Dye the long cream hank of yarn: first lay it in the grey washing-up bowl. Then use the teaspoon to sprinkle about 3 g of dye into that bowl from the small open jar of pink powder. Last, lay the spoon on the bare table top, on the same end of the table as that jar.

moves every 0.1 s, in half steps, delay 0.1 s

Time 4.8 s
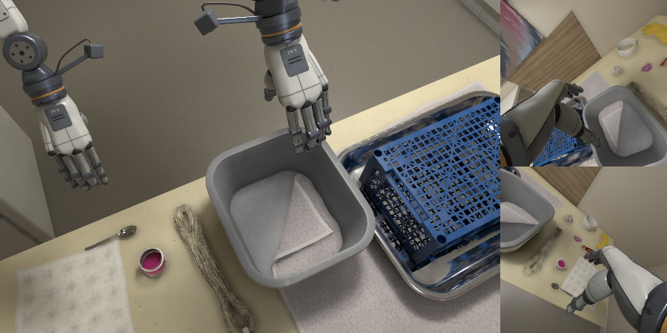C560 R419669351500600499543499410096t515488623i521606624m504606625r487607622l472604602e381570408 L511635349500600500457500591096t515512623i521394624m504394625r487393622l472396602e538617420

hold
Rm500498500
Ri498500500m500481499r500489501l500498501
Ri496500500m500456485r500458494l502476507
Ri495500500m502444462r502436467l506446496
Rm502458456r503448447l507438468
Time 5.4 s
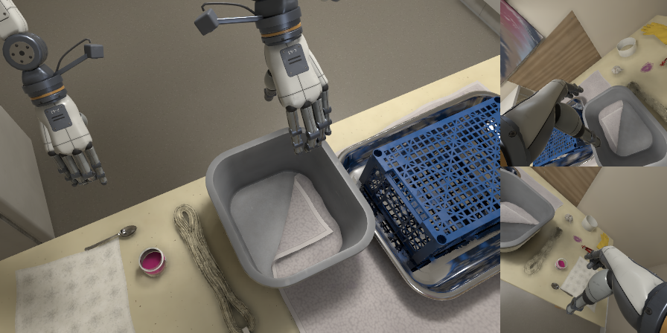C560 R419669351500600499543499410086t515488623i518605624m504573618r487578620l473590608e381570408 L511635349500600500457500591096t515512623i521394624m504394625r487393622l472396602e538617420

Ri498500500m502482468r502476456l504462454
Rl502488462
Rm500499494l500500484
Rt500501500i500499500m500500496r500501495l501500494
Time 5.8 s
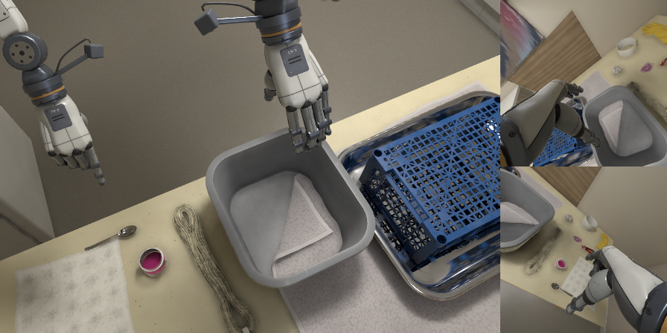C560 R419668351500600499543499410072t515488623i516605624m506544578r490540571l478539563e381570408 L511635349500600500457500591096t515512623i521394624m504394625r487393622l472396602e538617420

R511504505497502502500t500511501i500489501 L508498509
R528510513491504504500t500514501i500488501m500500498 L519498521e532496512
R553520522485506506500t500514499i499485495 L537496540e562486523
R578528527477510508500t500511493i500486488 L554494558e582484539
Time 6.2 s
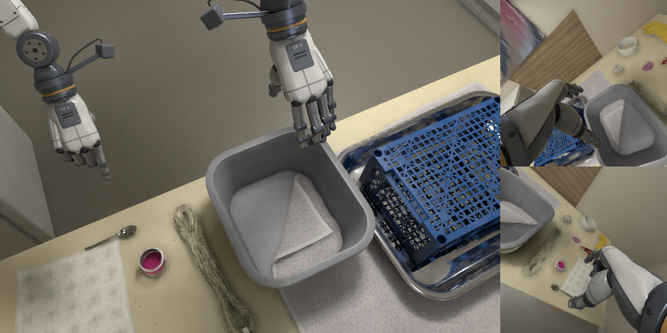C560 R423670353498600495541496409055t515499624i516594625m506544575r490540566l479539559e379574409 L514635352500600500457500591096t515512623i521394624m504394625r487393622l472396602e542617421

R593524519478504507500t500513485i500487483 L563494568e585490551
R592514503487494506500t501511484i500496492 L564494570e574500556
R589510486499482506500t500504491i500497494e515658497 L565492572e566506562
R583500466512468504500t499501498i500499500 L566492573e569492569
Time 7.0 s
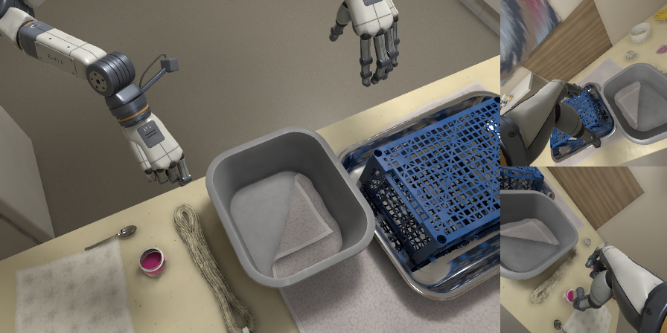C560 R460673342496600496573500432029t515516609i516577609m506544574r490540565l479540559e388624398 L545632385500600499457501590096t515512623i521394624m504394625r487393622l472396602e576614453

R523490438504442499500t501506498i501495498 L571492577
R510494443498442501500t500498499i499503499m500500501r500500501l500499501 L570492576
R502496446493444500500m500500503r500500502l500500502 L569492574
R496498447492446498500 L565494572
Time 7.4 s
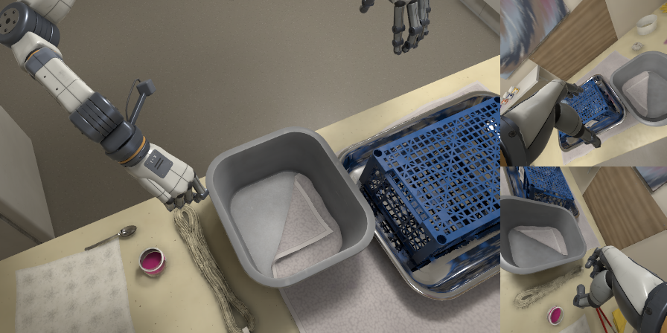C560 R463671331497600496593501464025t516519607i516575607m506544572r490540564l478539558e397627391 L559630400500600500458501591096t515512623i521394624m504394625r487393622l472396602e582612471

R492498450490450500500r500500501 L556494561
R493500457490456500500r500500501 L540494545
R495502467493466500500 L524496525
R497500478496476501500
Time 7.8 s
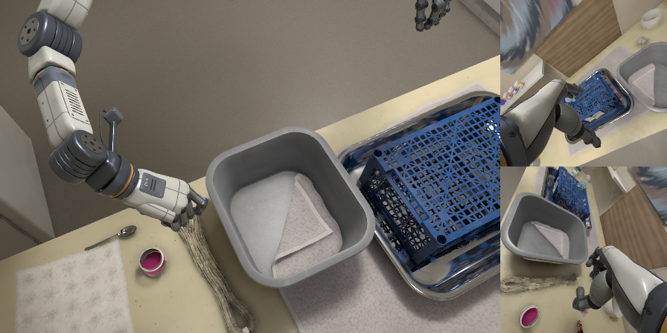C560 R462671320501599490600499499029t516516607i516578607m506544574r490540566l478539559e410626383 L570629412500600500458500591096t515512623i521394624m504394625r487393622l472396602e583606492

R498500487497488502500
R498500494498496501500 L500502500
hold
hold
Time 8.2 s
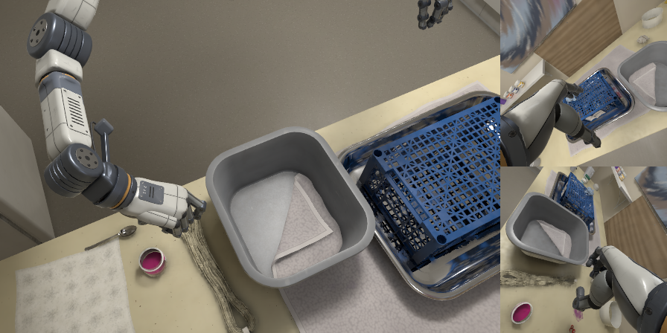C560 R462670318501599488600500507030t516516607i516578607m506544574r490540566l478539559e416623380 L570629412500600500458500591096t515512623i521394624m504394625r487393622l472396602e583605495

hold
R500504500 L500502500
R500510500e500508500 L500508500e500510500
R500518500e500516500 L500516500e500520500
R500526500e500526500 L500526500e500530500
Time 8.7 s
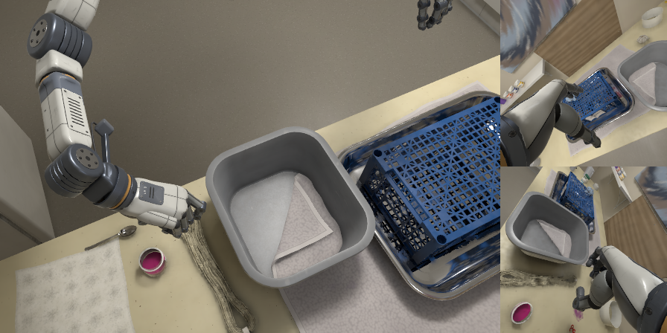C560 R462671318501599488600500507030t516516607i516578607m506544574r490540566l478539559e415624380 L570630412500600500457500591096t515512623i521394624m504394625r487393622l472396602e583605495

R500534500e500536500 L500534500e499536503
R500544500e500542500 L500544500e499540503
R500550500e503544501 L500550500e499542506
R500544500e501540502 L500544500e498540504
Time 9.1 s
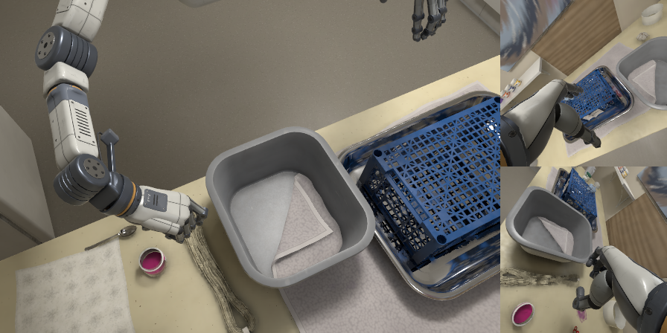C560 R462679318501599488600500507030t516516607i516578607m506544574r490540566l478539559e416632380 L570638412500600500458500591096t515512623i521394624m504394625r487393622l472396602e583613495

R500540500e500538500 L500540500e499536503
R499538498e500540500 L500540500e501538502
R499540498e500542500 L500540500e500542500
R500540500e500540500 L500540500e500542500
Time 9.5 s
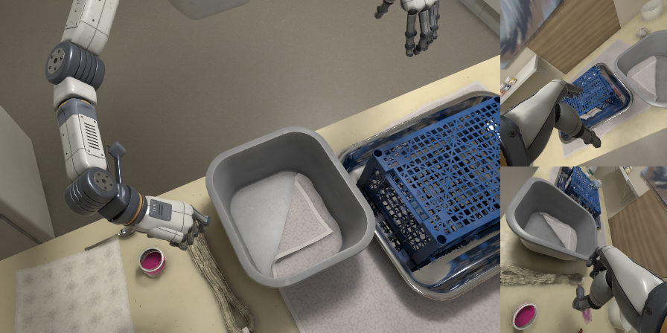C560 R461689318501599488600500507030t516516607i516578607m506544574r490540566l478539559e416641380 L570647412500600500458500591096t515512623i521394624m504394625r487393622l472396602e583621495

R500540500e498540501 L500540500e500542500
R500540500e498542501 L500540500e500542500
R500542500e500544500 L500542500e500544500
R500544500e500544500 L500544500e498544501
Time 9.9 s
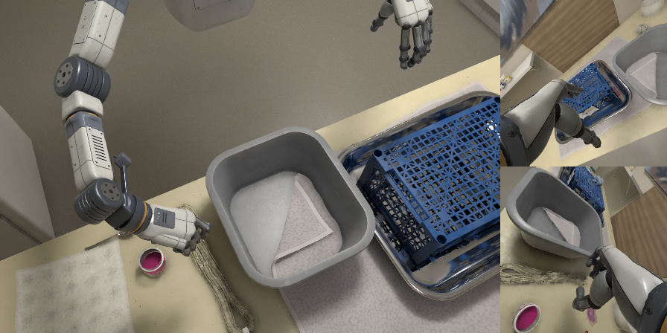C560 R462698318501599488600500507030t516516607i516578607m506544574r490540566l478539559e416650380 L570656412500600500458500591096t515512623i521394624m504394625r487393622l472396602e583631495

R500544500e500542500 L500544500e498544501
R500544500e500542500 L500542500e499542503
R500542500e500542500 L500540500e499540503
R500542500e500542500 L500542500e500542500
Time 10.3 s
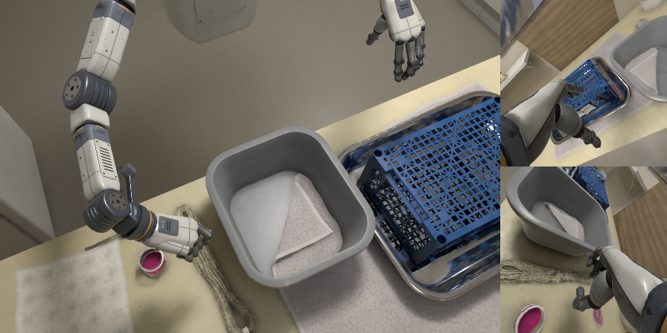C560 R462708318501599488600500507030t516516607i516578607m506544574r490540566l478539559e416659380 L570666412500600500458500591096t515512623i521394624m504394625r487393622l472396602e583640495

R500540500e498542501 L500540500e500544500
R500540500e498542501 L500540500e500544500
R500542500e500542500 L500542500e500544500
R500544500e500542500 L500544500e500542500
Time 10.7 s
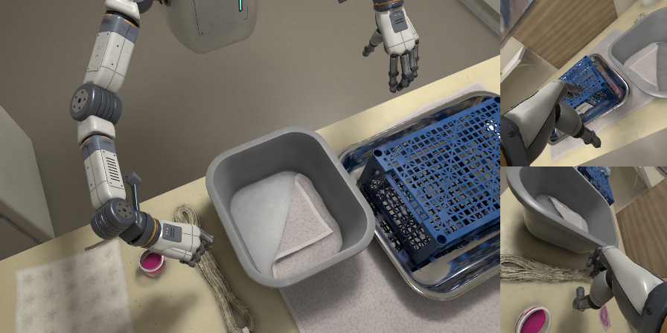C560 R462717318501599488600500507030t516516607i516578607m506544574r490540566l478539559e416669380 L570675412500600500458500591096t515512623i521394624m504394625r487393622l472396602e583649495

R500542500e500542500 L500542500e500542500
R500540500e500542500 L500540500e500542500
R500536500e498540501 L500536500e501542497
R500528500e497538499 L500528500e501542494
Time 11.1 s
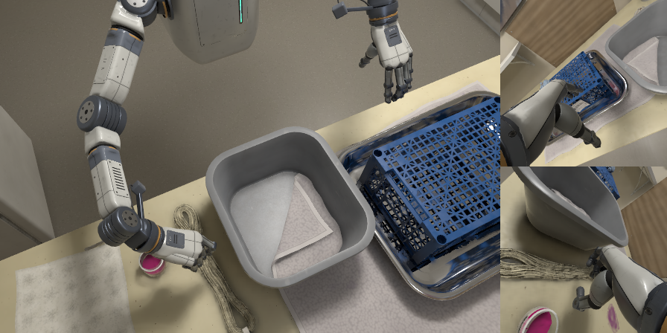C560 R462726318501599488600500507030t516516607i516578607m506544574r490540566l478539559e416678380 L570685412500600500458500591096t515512623i521394624m504394625r487393622l472396602e583659495

R500518500e497524499 L500518500e501528497
R500508500e500510500 L500508500e500512500
hold
hold
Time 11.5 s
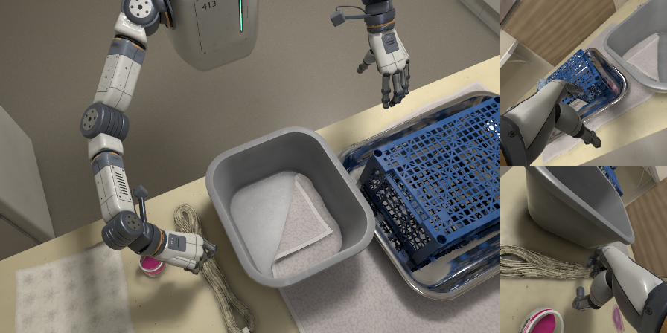C560 R461730318501599488600500507030t516516607i516578607m506544574r490540566l478539559e415683380 L570688412500600500458500591096t515512623i521394624m504394625r487393622l472396602e583665494

hold
hold
R508516504500498500500 L500502500
R514530510500496500500
R519542514500496500500
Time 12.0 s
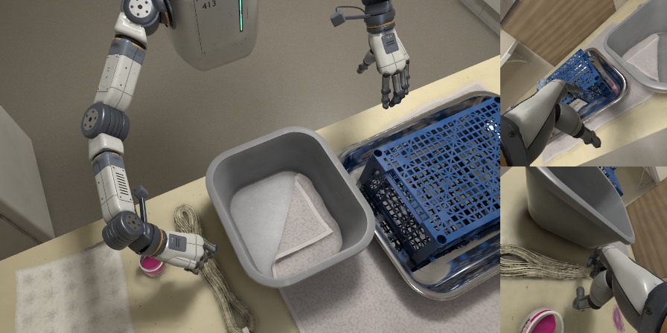C560 R462732318501599488600500507030t516516607i516578607m506544574r490540566l478539559e416684380 L570689412500600500458500591096t515512623i521394624m504394625r487393622l472396602e583665494

R521546513499496498500
R519550511
R514544507498498501500
R509538506
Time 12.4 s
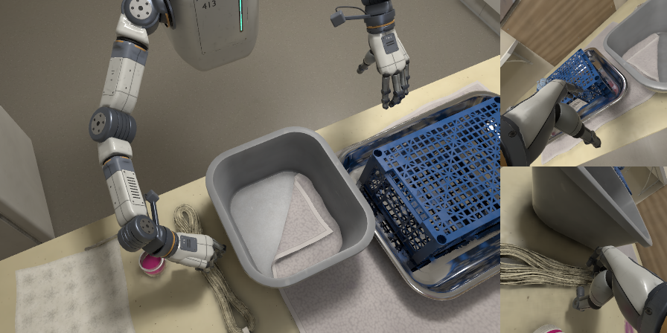C560 R466741321502599488599499510030t516516607i516578607m506544574r490540566l478539559e419688382 L570689412500600500457500591096t515512623i521394624m504394625r487393622l472396602e583665494

R504534502
R501530502
R501526502
R501516502
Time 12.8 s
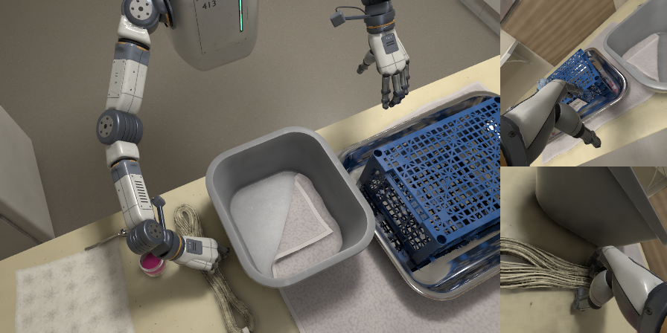C560 R468749321501599487599500511029t516516607i516578607m506544574r490540566l478539559e422691382 L570689412500600500458500591096t515512623i521394624m504394625r487393622l472396602e583665494

hold
hold
R499510503t501506500i501496501
R499504503
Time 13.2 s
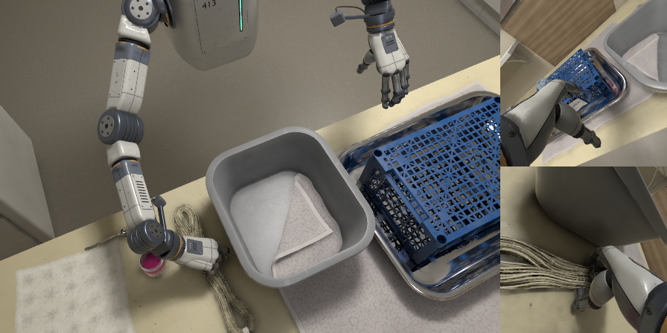C560 R468749321501599487599500511029t516516607i516577607m506544574r490540566l478539559e422691382 L570689413500600500458500591096t515512623i521394624m504394625r487393622l472396602e583665495

Ri501496501
Ri500496501
Ri500495501
R497504499
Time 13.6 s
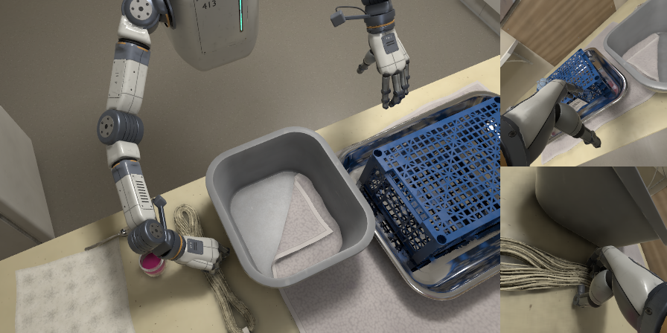C560 R468749322502599487599500511021t517522607i517573607m506544574r490540566l478539559e422691383 L570689412500600500457500591096t515512623i521394624m504394625r487393622l472396602e583665494

Rt499496499i500495500
Ri500495500
hold
Rt500499500i501495500
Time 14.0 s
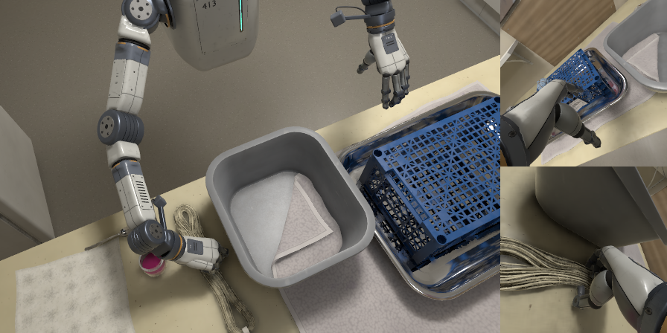C560 R468749321502599487599500511022t516519606i517568607m506544574r490540566l478539559e422691382 L570689412500600500457500591096t515512623i521394624m504394625r487393622l472396602e583665494

hold
Ri501496500
Ri500496500
Ri500495500
